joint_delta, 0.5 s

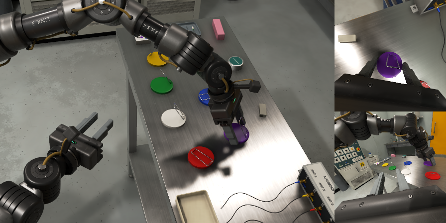R joints 85 4 -83 94 -12 1 -95, 474 262 158, -3 100 -9, 100 3 0, 33. L joints -60 146 26 59 -35 27 -44, 730 524 29, 45 6 -89, 15 -99 0, 68. Torso joints 555. Camera 922 -295 948, -31 61 -73, 87 50 5

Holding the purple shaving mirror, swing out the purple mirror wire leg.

R500500500499500501500500 L482503501493510492503514
